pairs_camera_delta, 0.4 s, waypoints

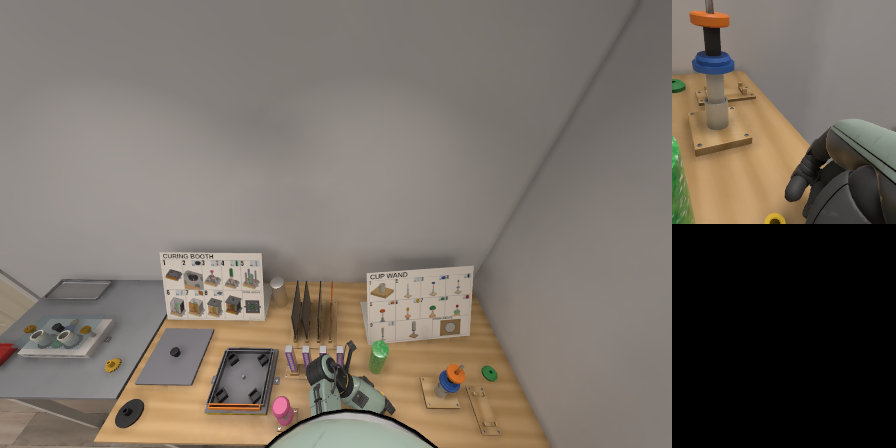R 138 558 788, 34 47 82, 70 45 -55, 17, tips 22 31 129, 23 82 130, 8 52 89, -13 48 80. Head 9 40. Camera 979, 0 -77 -64

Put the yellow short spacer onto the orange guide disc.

position x=-1 y=+5 z=+4 rotation rx=-0.1 ry=-0.5 rz=+0.5 grip=+1 thumb thumb_x=+0 thumb_y=+0 thumb_z=+0 index index_x=+0 index_y=+0 index_z=+0 middle middle_x=+0 middle_y=+0 middle_z=+0 ring ring_x=+0 ring_y=-1 ring_z=+0
